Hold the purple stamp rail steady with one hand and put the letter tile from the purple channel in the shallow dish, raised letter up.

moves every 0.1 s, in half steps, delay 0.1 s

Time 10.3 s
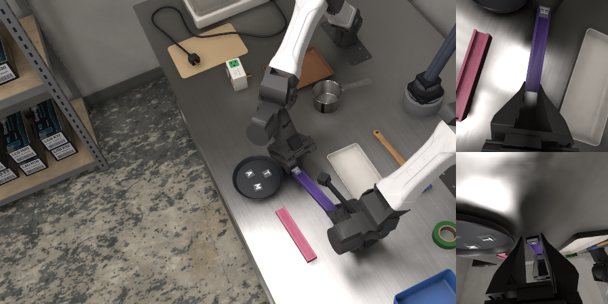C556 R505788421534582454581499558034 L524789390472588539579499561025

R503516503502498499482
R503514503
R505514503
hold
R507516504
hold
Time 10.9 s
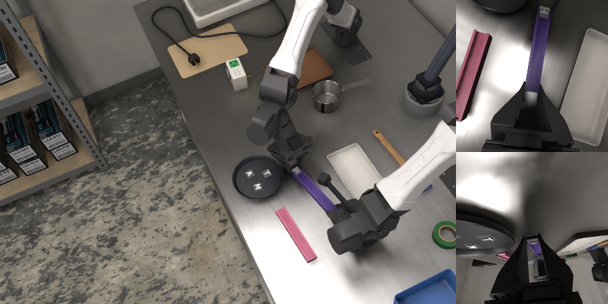C556 R504788421534582454581500558024 L524789390472588539580499561025

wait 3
R500490502498500500510
R494470499496500501508
R495474497496500501500
R493482496
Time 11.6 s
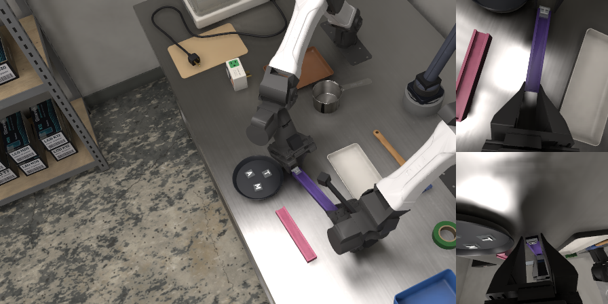C556 R504788421534582454582499558032 L524789390472588539580499561025

R493494496496500501500
R494506499498500501500
R493512503500500500500
R495514505
R497514505
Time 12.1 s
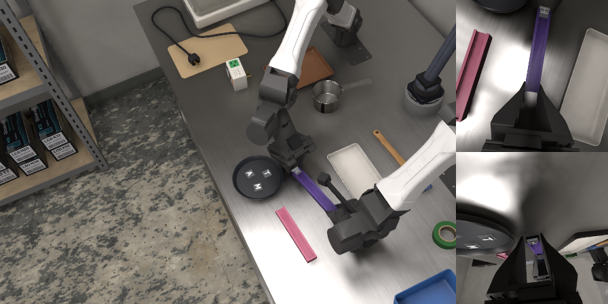C556 R504788421533582454582499558032 L524789390472588539580499561025

hold
hold
R499514506502500499483
hold
hold
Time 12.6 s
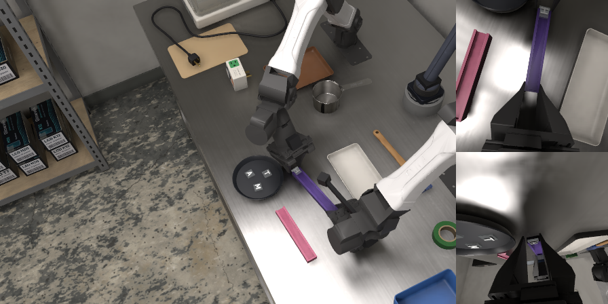C556 R504788421533582454582499558020 L524789390472588539579499561025

L515532495494500488500
R497514505502500499495
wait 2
R494512515504500499500
R492510525508502500500
R486508534510502502500
R483504539509504504500
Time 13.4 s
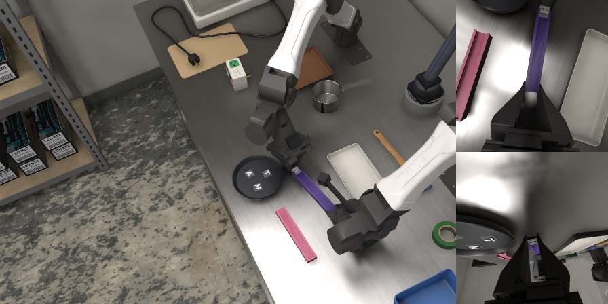C556 R503788422533582454582499558019 L524789390472588539579499561025

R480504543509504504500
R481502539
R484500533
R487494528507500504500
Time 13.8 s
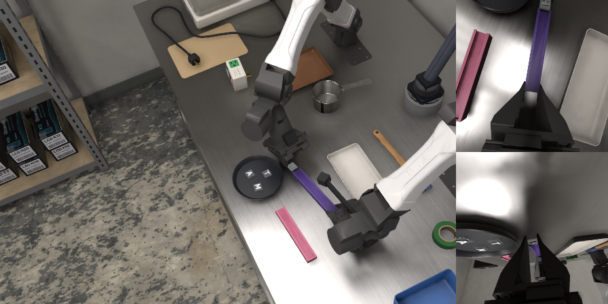C556 R501788425532583455582499557019 L524789390472587539579499561025

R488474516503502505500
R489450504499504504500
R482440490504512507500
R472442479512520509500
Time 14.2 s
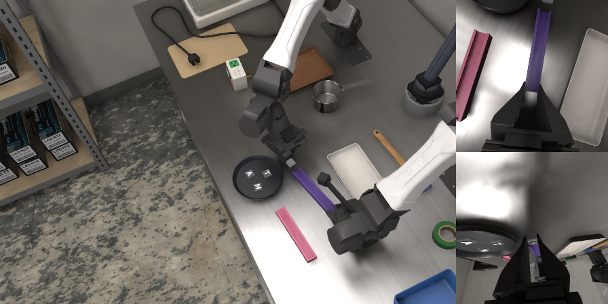C556 R500786427532584456582498557019 L524789390472587539579499561025

R458450461518526510500
R456474449522528511500
R466510451523526507500
R480534464521522505500
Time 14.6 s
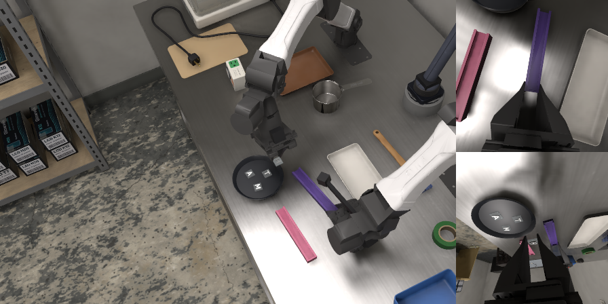C556 R492774420519589459590501543019 L524789390472587539579499561025

R489544479516516502500
R493540486510510502500
R496532493
R495528495504502501500
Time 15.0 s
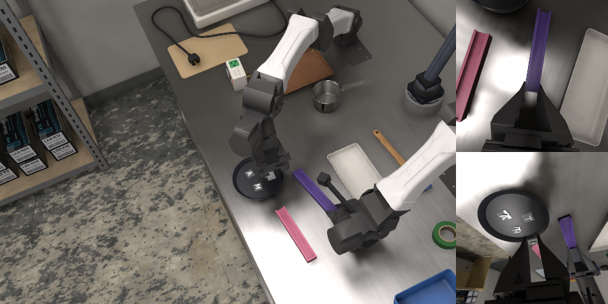C556 R488780415512593466595500532019 L524789390472587539579499561025

hold
hold
hold
R497520497
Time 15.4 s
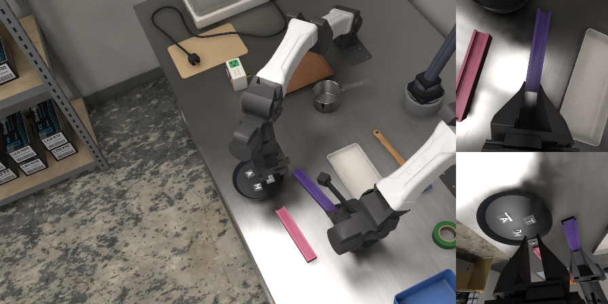C556 R488782414511593466595500532019 L524789390472587539579499561025

R494526492502502500500
R494524490500500502500
R494516490497500503500
R497518493
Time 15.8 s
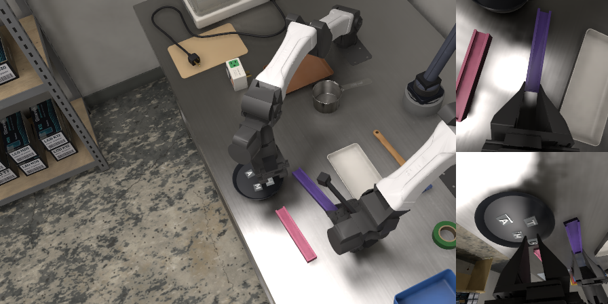C556 R487784413511593465595500531019 L524789390472587539579499561025

R496514501
R496504499
R499500498500500502500
hold
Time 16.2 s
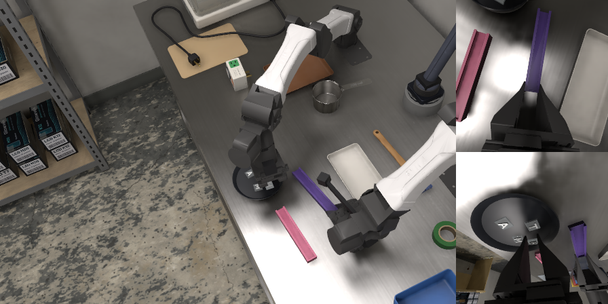C556 R486787412511593465595500531019 L524789390472587539579499561025

hold
R497494497500502502510 L511524498496500491516
R494490499500502502508 L506514501499500496500
R496494499 L498498500498500500500
R501502502502500500500 L494476499495500503500
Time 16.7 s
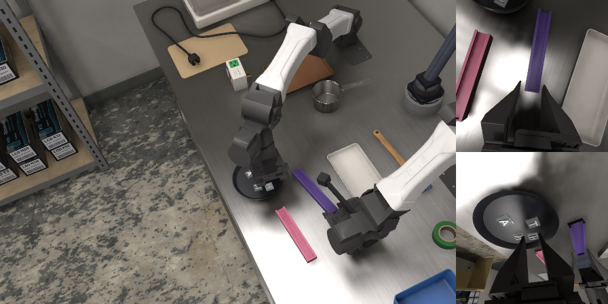C556 R486785412510593465595501531027 L524788390471587539579499561041

R501486506 L494454499495498503500
R504458507500504502500 L496432499494496507500
R506424510489508512500 L507420497490492516500
R512402519480510522500 L521420497486486524500
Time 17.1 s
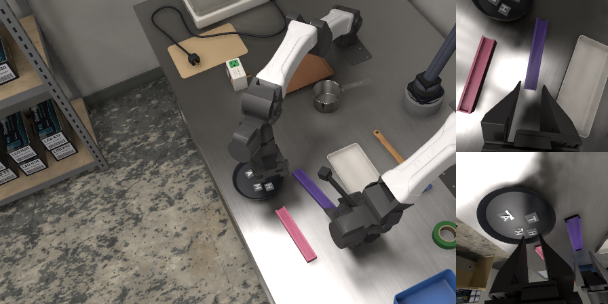C556 R487781412509593464595502530027 L524781390469587538578501562041

R516388528473510527500 L533428499483484527500
R516394526471510528500 L534440504484484525500
R513424522476510523500 L527460500487486520500
R513456515484508515500 L519476498490488516500
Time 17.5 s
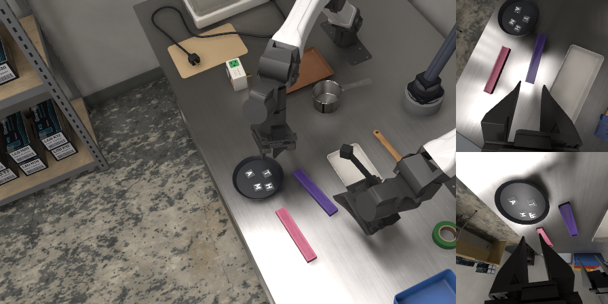C556 R489764417492586449595522522027 L529766390450583525570521568041

R510484511492506506500 L510490500
R508496508
hold
hold
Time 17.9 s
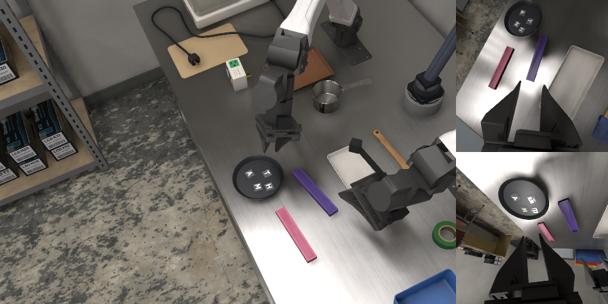C556 R490762419487583446595526518027 L531764390446581521566526570041

R502484500497500503500
hold
hold
hold
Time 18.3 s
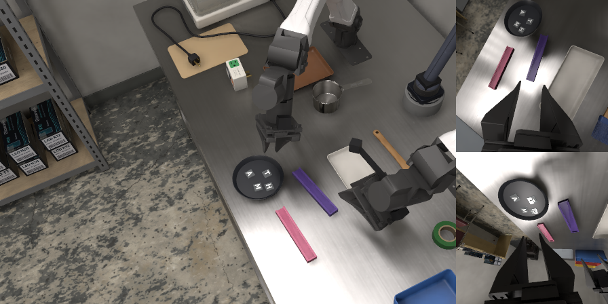C556 R490762419487584446595526518027 L531764390446581521566526570041

hold
hold
hold
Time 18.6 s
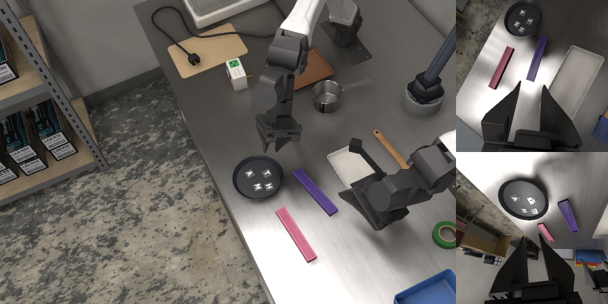C556 R490762419487584446595526518027 L531764390446581521566526570041

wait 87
L499498498
hold
hold
hold
hold
hold
hold
hold
hold
hold
hold
hold
hold
hold
hold
hold
hold
hold
hold
hold
hold
hold
hold
hold
hold
hold
hold
hold
hold
hold
hold
hold
hold
hold
hold
hold
hold
hold
hold
hold
hold
hold
hold
hold
hold
hold
hold
hold
hold
hold
hold
hold
hold
hold
hold
hold
done
